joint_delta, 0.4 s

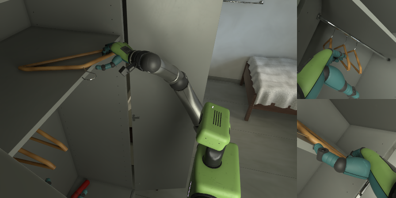R joints 142 13 -77 66 -135 103 -126, 532 -117 1666, 66 -31 -69, 62 -30 72, 25, tips 109 31 68, 21 75 125, 5 68 123, -13 76 122, -28 90 109. L joints 50 58 10 104 -83 60 -127, 496 339 1459, 34 -92 -18, -87 -23 -43, 96, tips 15 12 123, 21 -106 124, 4 -106 125, -13 -107 122, -28 -104 102. Camera 156 638 2094, 21 -77 -60, -96 -27 1

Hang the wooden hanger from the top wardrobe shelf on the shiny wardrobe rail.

R521485469494521517523501t502502496i499499501m499507503r500500500l501501500 L500500500500500500500500
